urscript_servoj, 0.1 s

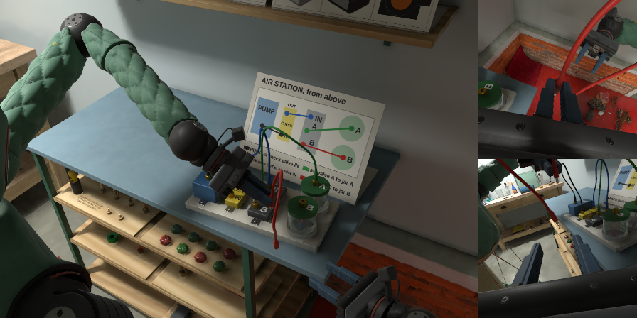R joints 122 107 -124 123 -18 64 -84, 488 -441 177, 13 98 -12, 99 -13 0, 45. L joints 113 19 -97 127 -124 35 64, 527 -271 270, 26 -81 -53, -95 -30 0, 11. Torso joints 531. Base. Camera -58 -732 941, 59 54 -60, 65 -76 -5
servoj([2.1221, 1.8669, -2.1603, 2.1533, -0.3169, 1.1229, -1.4741]) # right
rq_move(151) # right
servoj([1.9679, 0.3364, -1.6970, 2.2163, -2.1590, 0.6183, 1.1113]) # left
rq_move(230) # left
set_torso([0.531])
set_base([0.000, 0.000, 0.0000])

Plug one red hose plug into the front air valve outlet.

servoj([2.1217, 1.8674, -2.1616, 2.1533, -0.3170, 1.1227, -1.4760]) # right
servoj([1.9332, 0.3254, -1.6887, 2.2091, -2.2331, 0.6178, 1.1505]) # left
rq_move(255) # left
set_torso([0.532])
set_base([0.000, 0.000, -0.0001])
